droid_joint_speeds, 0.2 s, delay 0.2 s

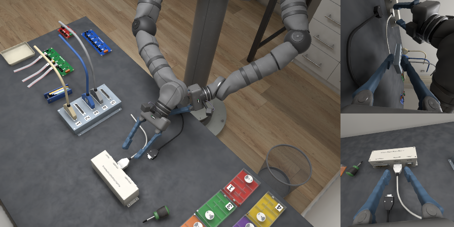R joints 53 10 -48 55 12 -83 -82, 816 -246 68, 69 -47 -55, -57 -82 -1, 42. L joints 69 15 -111 75 -87 -24 67, 619 -162 65, 44 -88 -16, -21 -28 94, 22. Camera 1351 -134 1073, -58 0 -82, -11 99 8

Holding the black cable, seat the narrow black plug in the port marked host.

[0.01, 0.00, 0.00, -0.01, 0.00, 0.00, 0.00, 0.66, 0.00, 0.00, 0.00, 0.00, 0.00, 0.00, 0.01, 0.82]
